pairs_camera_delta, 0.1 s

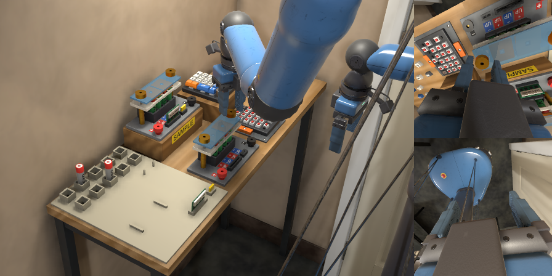R 338 -3 1326, -3 80 60, 58 -47 67, 94. L 62 -79 1383, -3 80 60, -89 25 -38, 36. Base. Camera 876, 3 -80 -60

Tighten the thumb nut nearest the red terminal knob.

R: position x=+0 y=+0 z=+0 | L: position x=-4 y=-3 z=-12 rotation rx=+0.6 ry=-16.1 rz=-11.9
